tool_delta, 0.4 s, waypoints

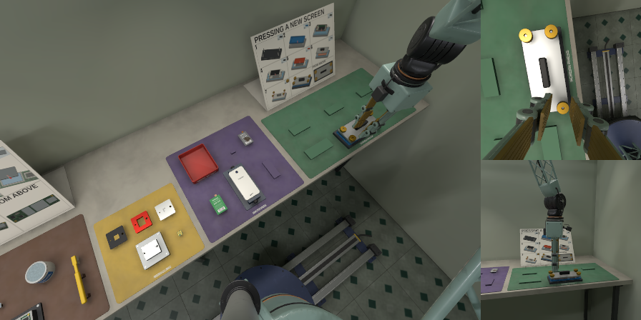R 454 644 471, 0 100 1, 28 1 -96, 34. Base. Camera 742, 0 89 46, 100 0 0

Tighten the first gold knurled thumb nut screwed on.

R482506528500499467503 B500500500
